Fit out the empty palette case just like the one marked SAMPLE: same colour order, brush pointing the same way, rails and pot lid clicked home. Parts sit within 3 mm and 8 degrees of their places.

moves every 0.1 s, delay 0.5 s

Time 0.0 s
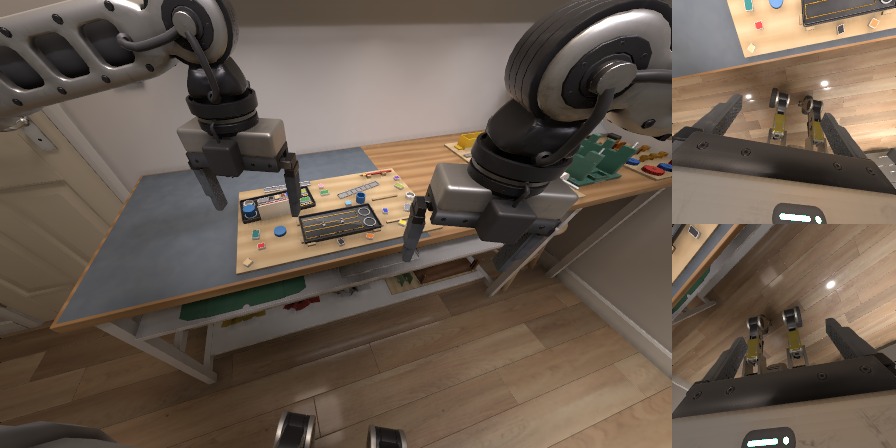C544 R540564291500600500599500488110e610519272 L471560312500600500599500488110e403519293 E507545

hold
B500500505
B500500519
B500500537
R499500500 L498500500 B500500551
B500500560
R499500500 B500500563
B500500560
B500500549
B500500534
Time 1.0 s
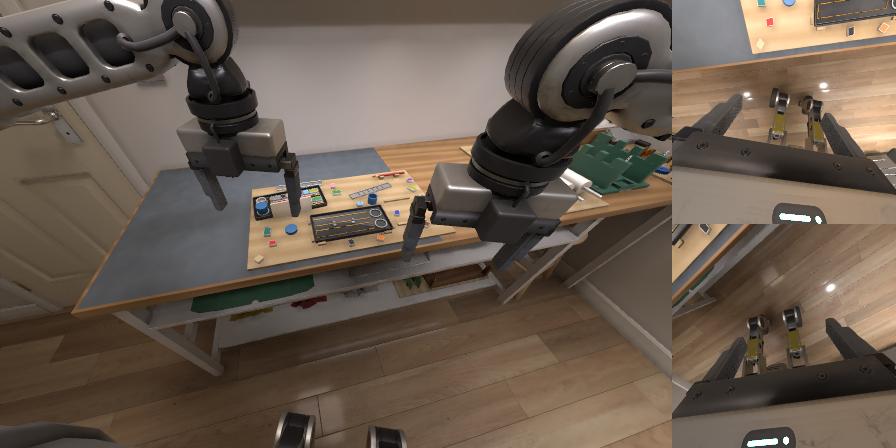C545 R536563297500600500600500493110e606518282 L465559315500600500600500493110e398518293 E507545

R501500500 L501500500 B500500517
B506500509
R501500500 L502500500 B517500515
L501501502 B531501529
B544502541
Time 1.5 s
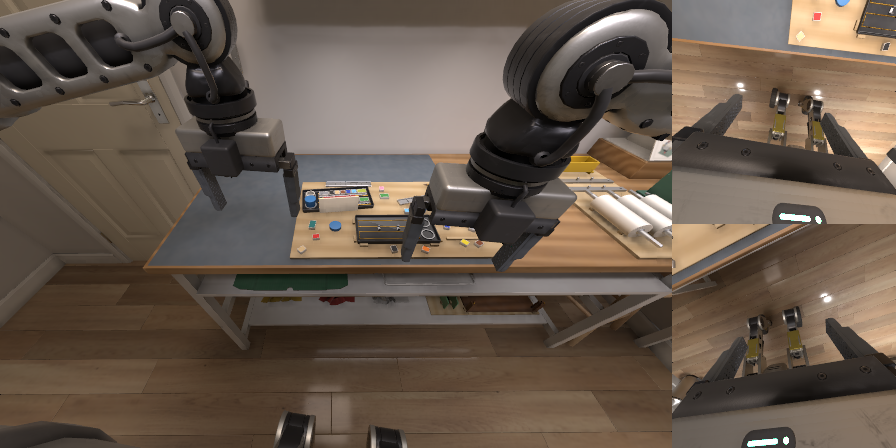C545 R538563294500600500600500491110e607518277 L468558313500600500600500490110e400518292 E507545

L498501501 B554502551
B559503557
B561503559
R499500500 B560503557
B555503553
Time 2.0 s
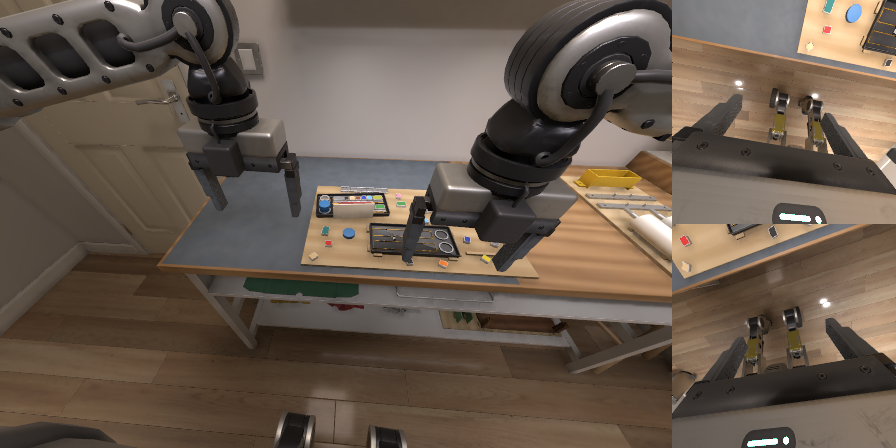C545 R539561302500600500600500492110e608516287 L468557320500600501600500492110e401516298 E507545

B546502545
B535501534
B522501521
L501499499
hold
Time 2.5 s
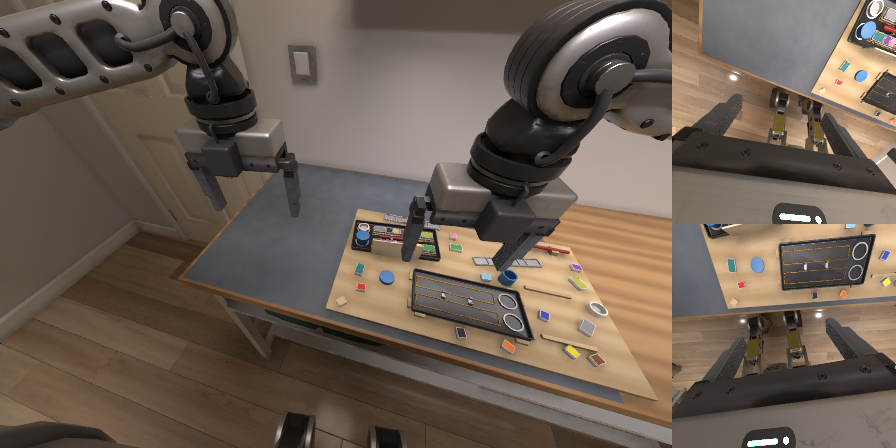C544 R534563304500600500599500490110e603518287 L464559323500600500599500490110e396518303 E507545

R501499498
hold
hold
hold
hold
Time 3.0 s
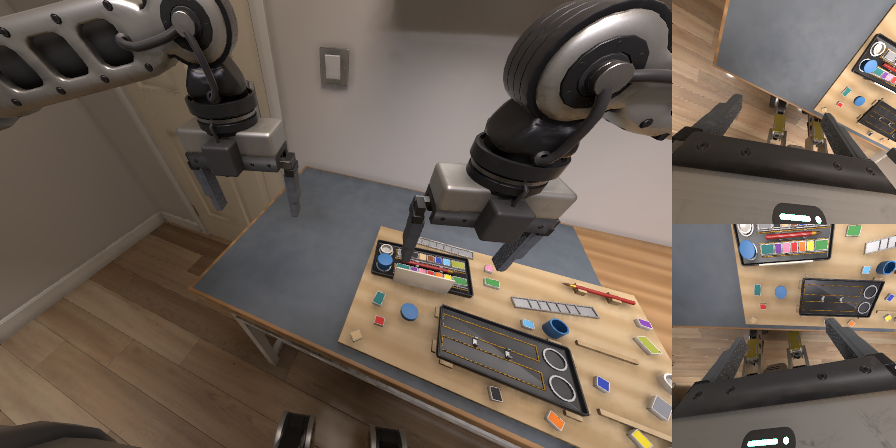C545 R539562294500600500599500488110e608517275 L470557315500600500599500487110e402517297 E507545

E497500
E479503
E449506
E415511
E390514
E380515
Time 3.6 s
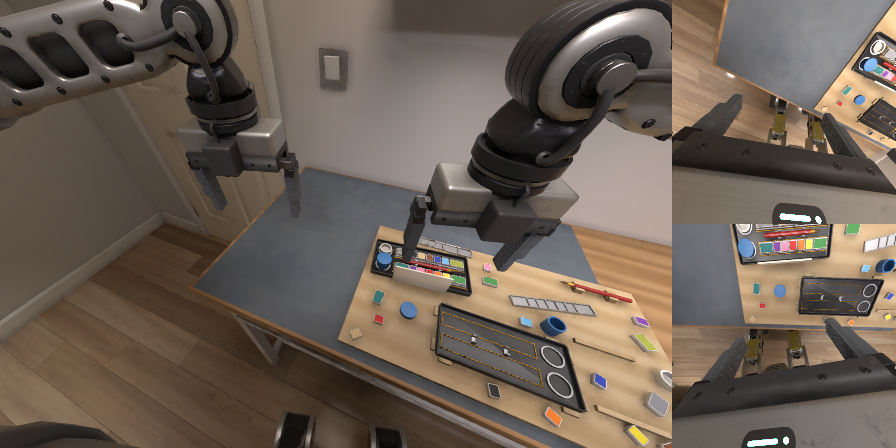C545 R539562295500600500599500488110e608517276 L470557316500600500599500488110e401517298 E507545

E390513
E417510
hold
hold
hold
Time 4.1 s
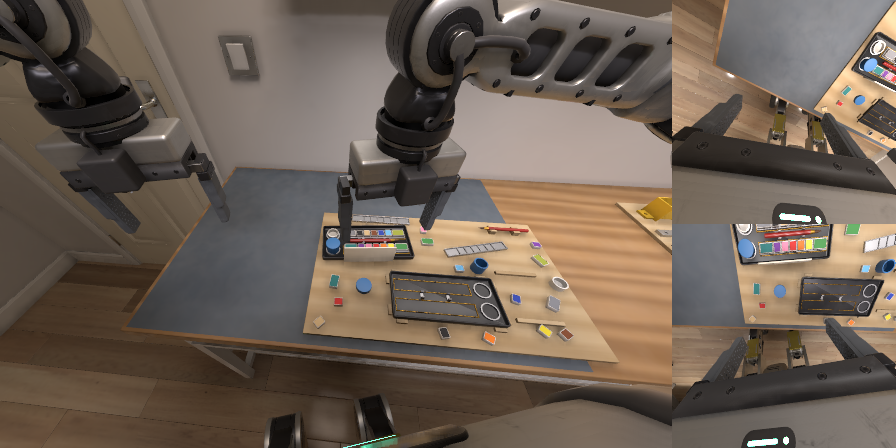C547 R517560306500600500598500518110e589515309 L445556306500600500598500518110e385515268 E482548

hold
hold
hold
hold
R500499500 L500499500
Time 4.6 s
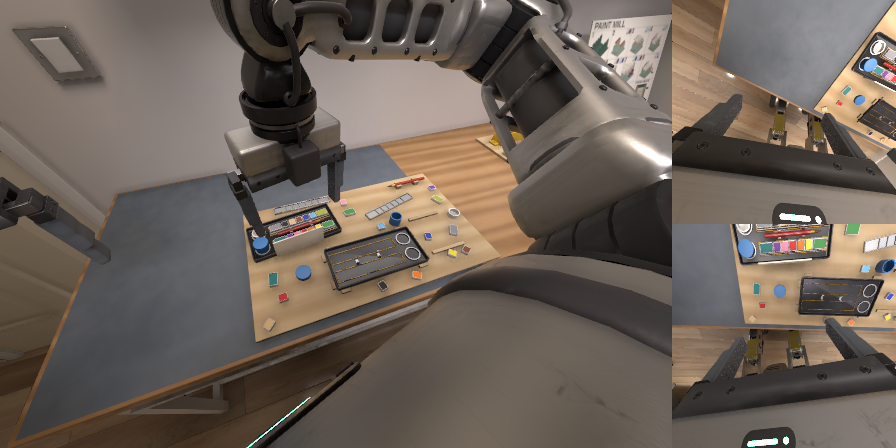C550 R487560305500600500583500555110e552515336 L421555276500600500583500555110e381515217 E466550

R500493500e500493500 L500493500e500493500
R500484500e500484500 L500484500e500484500
R500477500e500478500 L500477500e500478500
R500474500e500477500 L500474500e500477500
R500475500e500477500 L500475500e500477500
R500479500e500478500 L500479500e500478500
R500485500e500481500 L500485500e500481500
R500493500e500490500 L500493500e499489499
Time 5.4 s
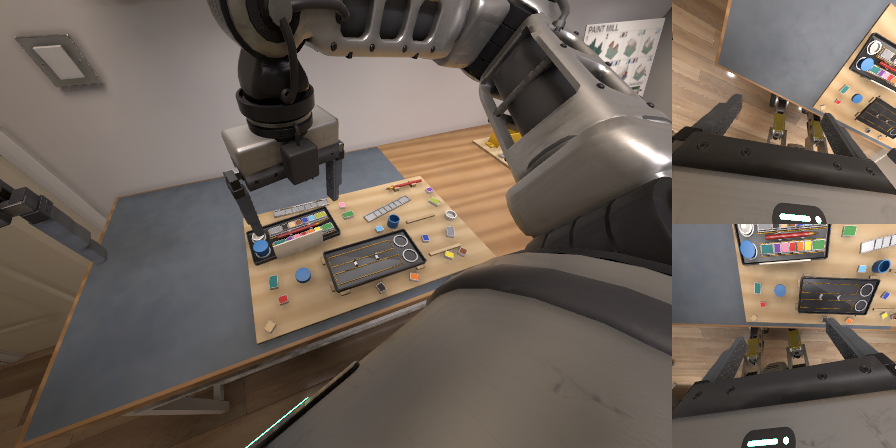C550 R487555301500600500582500557110e551511333 L421551271500600500583500556110e382511212 E466550

hold
R500500500 L500500500
hold
hold
R500499500500501500460 L499499498
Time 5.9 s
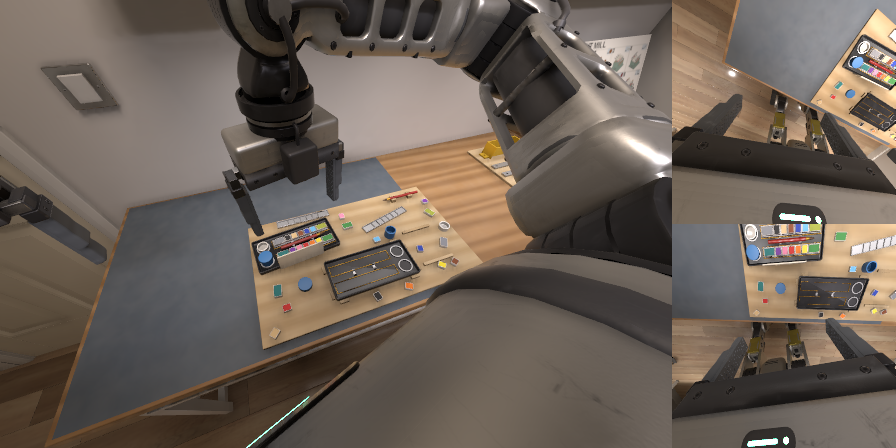C550 R487560307500600500583500555110e552515337 L421556278500600500584500555110e381515219 E466550

R501500501500503500460 L497500494
R502501503500508500460 L492500485
R504502505500513500463 L486500475
R506505508500517500500 L481500465
R509510512500518500500 L477500459
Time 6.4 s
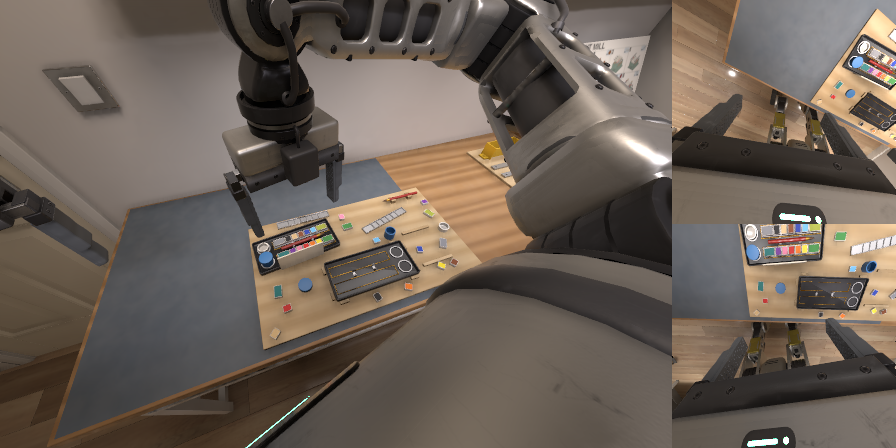C550 R487561307500600500584500555105e552516337 L421557278500600500583500555110e381516219 E466550

R512517516500519500500 L476500456
R514523519500520500500 L477500457
R516530521500520500500 L480500463
R517536523501519500500 L484500470
R518540524501519500500e524514493 L490500482
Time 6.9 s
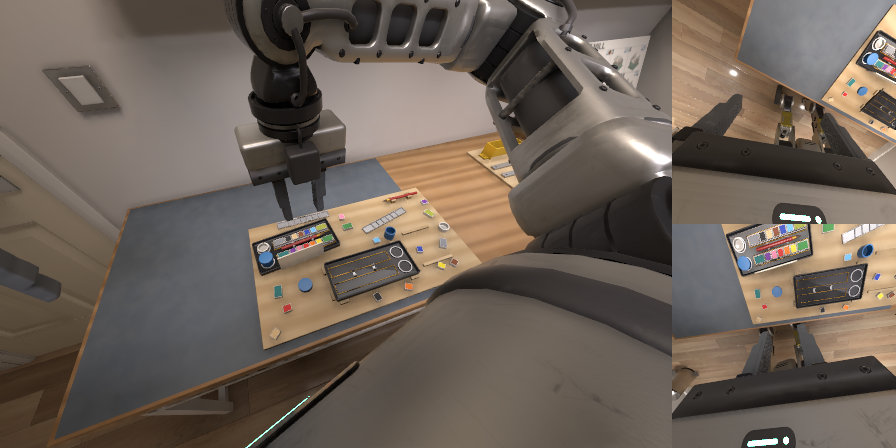C550 R490564310500600500595500533037e557518337 L412557263500600501583500555110e379519201 E466550

R517542523500519500500 L495499491e504499490
R515541522500519500500 L497499497e501498495
R514539519500519500500
R511533515500519500500 L500501500
R509527511500519500500
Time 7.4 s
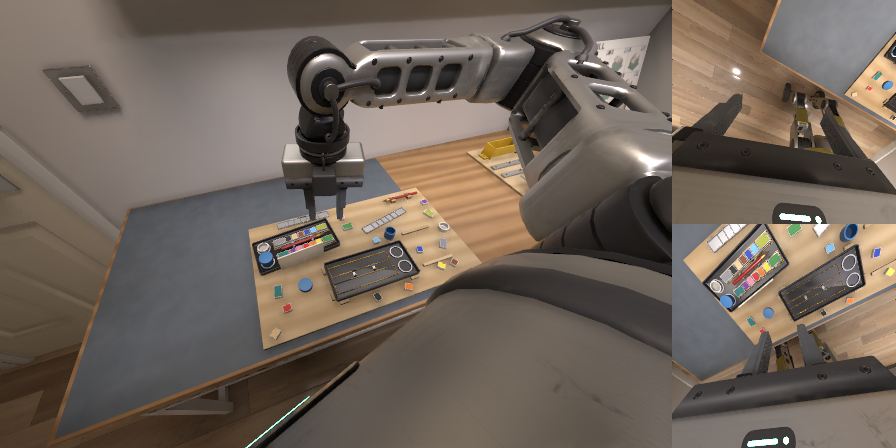C550 R499581322500600500600500496037e570526335 L402557245500600501584500555110e382524180 E466550

R506519508501516500500
R504513505501512500500
R501507502500507500500
R500504501500503500500
R500501500
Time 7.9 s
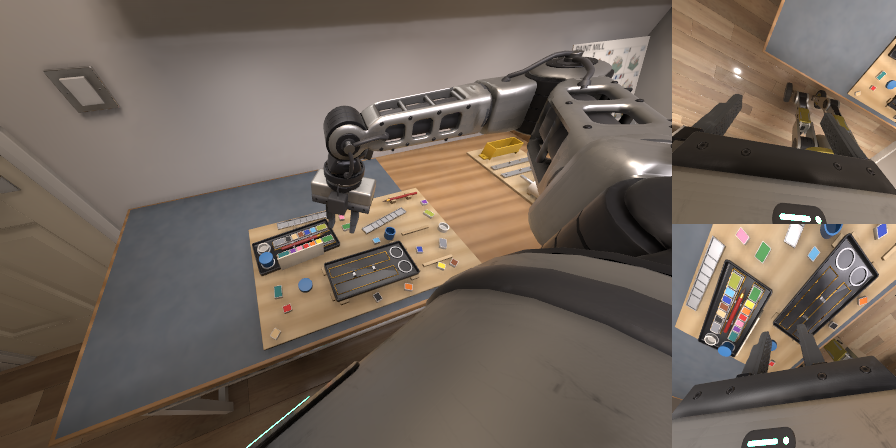C550 R504602331500600499593500462037e575534332 L400558243500600500583500556110e382525177 E466550

hold
hold
hold
hold
R498500502500501500492
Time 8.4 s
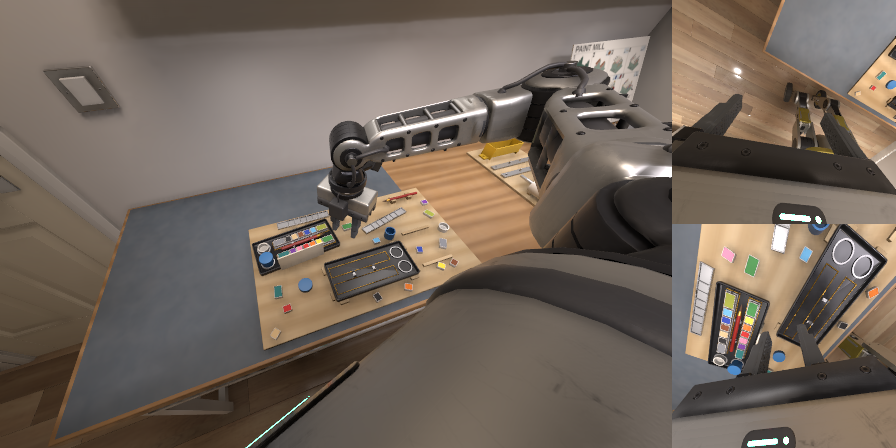C550 R505606332500600500587500451037e575535332 L400558243500600500583500556110e382525177 E466550

R495500504500504500500
R488500511500509500500
R481502518500513500500
R473507526500516500500
R468513531500518500500
R466520533500519500500
R465525533500520500500
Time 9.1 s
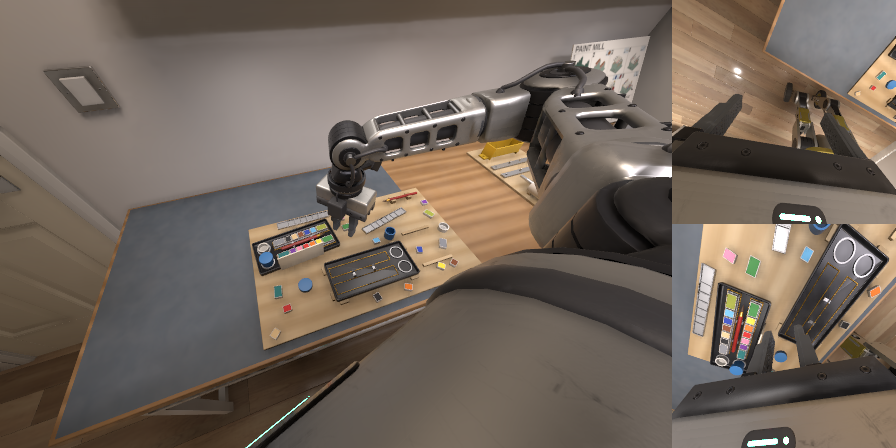C550 R503606333500600500585500447029e573536333 L400558243500600500583500556110e382525177 E466550

R465528533501520501500
R467528532501519501500
R473524526501517500500
R480518519501514500500
R488511511501508501500
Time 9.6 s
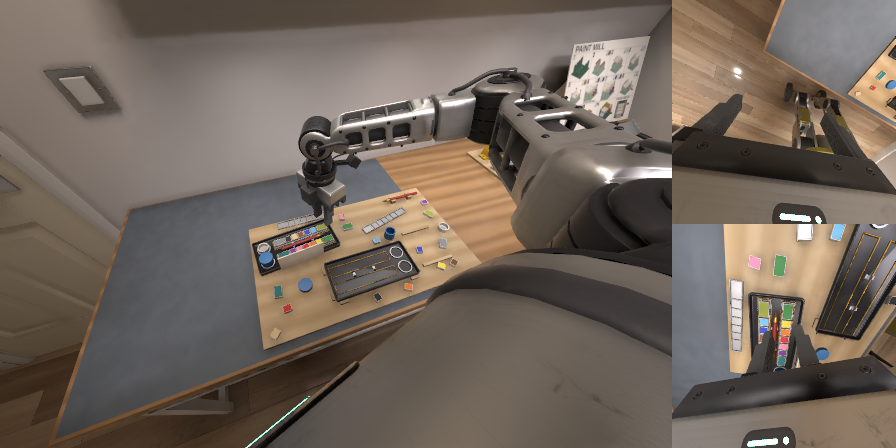C550 R487612349501600499564499423029e554541338 L400558243500600500583500556110e382525177 E466550

R495506505501504501500
hold
hold
hold
hold
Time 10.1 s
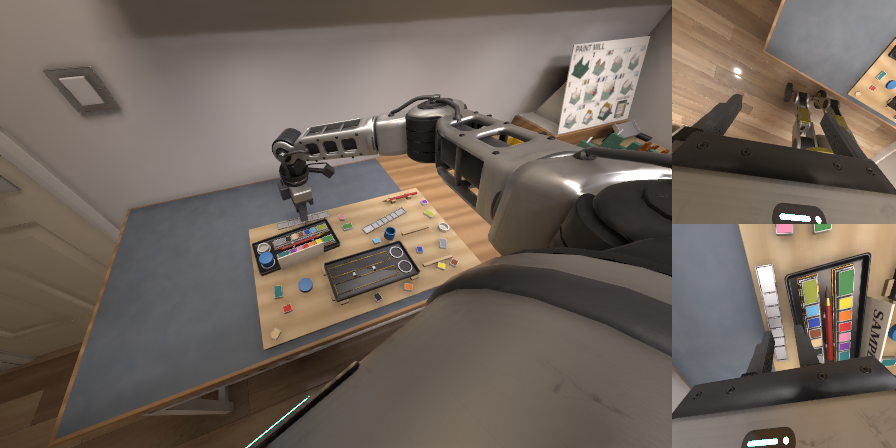C550 R473625362501600499537499407029e536548336 L400558243500600500583500556110e382525177 E466550

hold
R504504503500501500500
R507509505500503500500
R505511504
R502511502
R500510500
R500508500
